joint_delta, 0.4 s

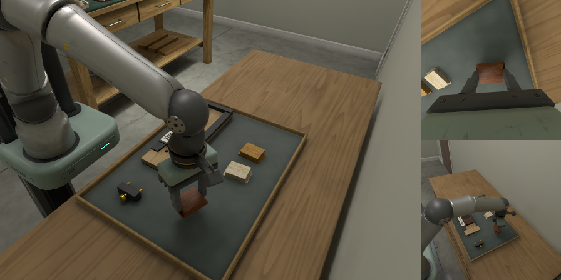R joints 20 29 26 91 -13 63 -151, 584 -17 73, 1 0 -100, -36 -93 -1, 55. Torso joints 421. Camera 815 -337 578, -38 66 -65, 85 52 3

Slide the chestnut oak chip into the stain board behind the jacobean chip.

R436396453643554445846490
